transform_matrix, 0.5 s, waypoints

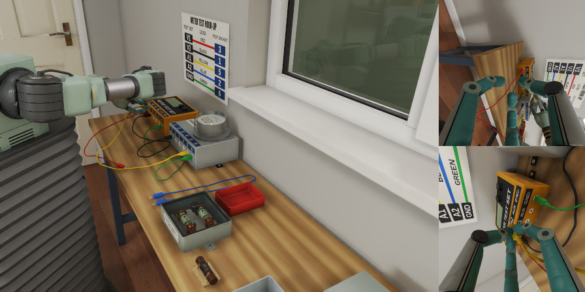R 615 -60 897, 81 -31 -50, -24 60 -76, 4, tips 0 -6 143, 13 4 145, -10 4 145. L 566 302 880, 71 -56 -42, 57 11 82, 28, tips 0 22 146, 19 -11 146, -19 -11 147. Base. Camera -488 -932 1397, 81 39 -45, 43 -90 0
right matrix: -0.539 -0.245 0.806 0.615 -0.739 0.596 -0.313 -0.060 -0.404 -0.765 -0.502 0.897; gripper: 0.004; thumb: 0.000 -0.006 0.143; index: 0.013 0.004 0.145; middle: -0.010 0.004 0.145
left matrix: 0.413 0.567 0.712 0.566 0.818 0.112 -0.564 0.302 -0.400 0.816 -0.417 0.880; gripper: 0.028; thumb: 0.000 0.022 0.146; index: 0.019 -0.011 0.146; middle: -0.019 -0.011 0.147
base: 0.000 0.000 0.000

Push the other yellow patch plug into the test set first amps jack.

right matrix: -0.537 -0.252 0.805 0.650 -0.739 0.601 -0.305 0.000 -0.407 -0.759 -0.509 0.822; gripper: 0.005; thumb: 0.001 -0.006 0.143; index: -0.014 -0.002 0.127; middle: 0.012 0.002 0.133
left matrix: 0.413 0.568 0.712 0.566 0.818 0.112 -0.564 0.303 -0.400 0.816 -0.418 0.880; thumb: 0.000 0.022 0.147; middle: -0.019 -0.010 0.147
